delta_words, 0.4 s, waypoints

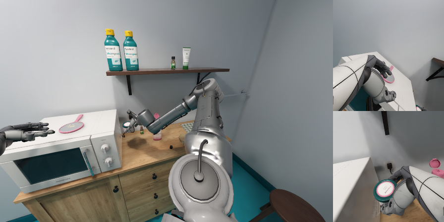R -260 417 658, -69 72 3, 4 0 100, 56, tips 13 14 134, 26 85 135, 7 86 135, -11 47 60. L -483 252 381, 48 31 82, 87 0 -50, 48, tips 13 -19 134, 26 -83 136, 6 -83 135, -11 -44 72. Camera 1426, 0 41 91, 100 0 0

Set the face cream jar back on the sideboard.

R left 7 down 123 away 9 tipaway 0 close 15t500518498i499491499m500493499r500500500 L right 0 tipaway 0t500500500i500500500m500500500r500500500
